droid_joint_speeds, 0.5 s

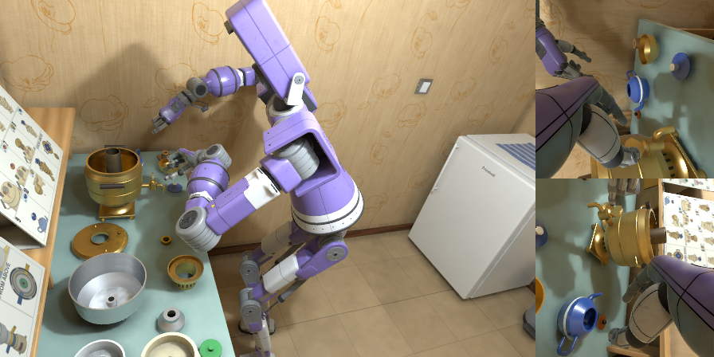R joints 70 85 -54 116 87 -29 -62, 511 -309 200, 62 -17 -76, 26 97 0, 27, tips 15 18 124, 15 75 126, 7 44 74, -10 40 66. L joints 76 21 -86 128 -5 -79 3, 434 -78 157, 79 16 -60, -22 98 -2, 22, tips 15 -21 124, 15 -73 125, 6 -43 74, -10 -40 66. Torso joints 419. Base. Camera 267 1000 909, -14 -82 -56, -99 6 16

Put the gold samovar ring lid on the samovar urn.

[0.00, 0.00, 0.00, 0.00, 0.00, 0.00, 0.00, 0.72, 0.000, 0.000, 0.000, 0.000, 0.000, 0.000, 0.000, 0.000, 0.000, 0.000, 0.000, 0.000, 0.00, 0.00, 0.00, 0.00, 0.00, 0.00, 0.00, 0.00, 0.000, 0.067, -0.002, 0.015, -0.066, -0.002, -0.001, -0.113, 0.103, 0.000, 0.000, 0.000, 0.000, 0.000, 0.000, 0.000]
